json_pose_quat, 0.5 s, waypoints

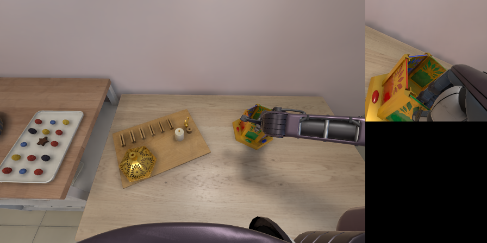R 446 -295 111, 5 -1 -100, 84 -54 4, 7, tips 13 28 105, 21 47 107, 5 48 106, -8 36 47, -18 35 43. Base. Head 0 56. Camera 122 -3 632, 56 0 -83, 0 -100 0
{"arm": {"position": [0.446, -0.295, 0.111], "rotation": [0.014, 0.876, 0.481, 0.019], "gripper": 0.007, "thumb": [0.013, 0.028, 0.105], "index": [0.021, 0.047, 0.107], "middle": [0.005, 0.048, 0.106], "ring": [-0.008, 0.036, 0.047], "little": [-0.018, 0.035, 0.043]}, "base": [0.000, 0.000, 0.000], "head": [-0.001, 0.976]}

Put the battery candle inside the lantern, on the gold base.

{"arm": {"position": [0.446, -0.294, 0.123], "gripper": 0.017, "thumb": [0.013, 0.024, 0.105], "index": [0.020, 0.055, 0.105], "middle": [0.005, 0.055, 0.105], "ring": [-0.008, 0.034, 0.052], "little": [-0.018, 0.034, 0.047]}}
